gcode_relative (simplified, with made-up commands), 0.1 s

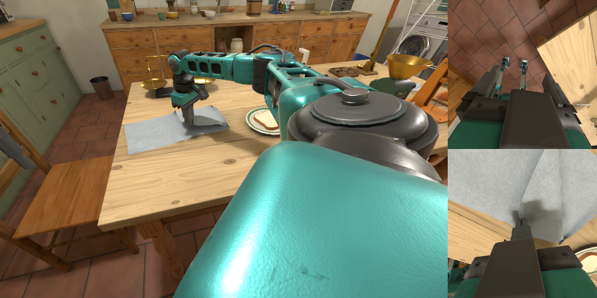R 492 -524 56, 1 0 -100, 1 -100 0, 1. L 451 -42 242, 0 0 -100, 0 -100 0, 94. Camera 82 -73 447, 37 -65 -67, -87 -50 0

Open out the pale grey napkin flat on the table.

T1 G91 G1 X-9.3 Y8.8 Z3.2 A0.0 B0.3 C4.0 S2.4
